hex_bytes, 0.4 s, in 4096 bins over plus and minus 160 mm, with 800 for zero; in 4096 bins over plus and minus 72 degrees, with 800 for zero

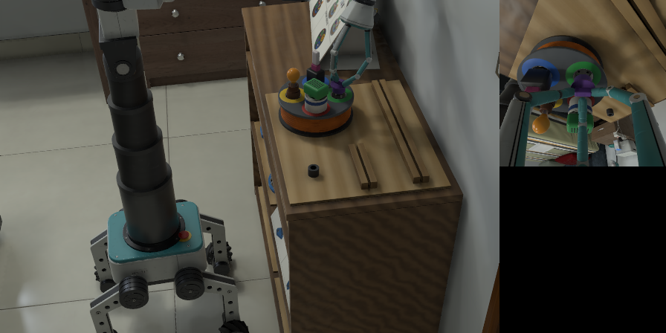R 173 1050 1585, -32 89 -33, 31 -23 -92, 17, tips 0 -21 199, 18 12 199, -3 1 193. Base. Camera 1174, -3 64 77, 100 5 0

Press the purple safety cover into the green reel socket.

82E7E3866800800800FC4800800800800800800800800800800800800
